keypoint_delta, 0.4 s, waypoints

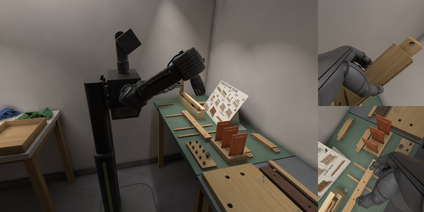R 245 292 960, 26 62 73, 35 65 -68, 63, tips 13 1 104, 18 77 106, 3 77 106, -10 77 102, -23 78 90. L 221 452 1605, 100 1 6, 6 4 -100, 40, tips 13 -12 105, 18 -65 105, 4 -65 105, -11 -64 102, -23 -62 92. Base. Camera 640, 0 39 92, 100 0 0

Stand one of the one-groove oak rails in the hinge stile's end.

R500500500500500500500500500t500499500i500500500m500501500r500501500l500499501 L500510500500500514501502484t501464488i500521494m500510498r501505499l501502500 B500500500
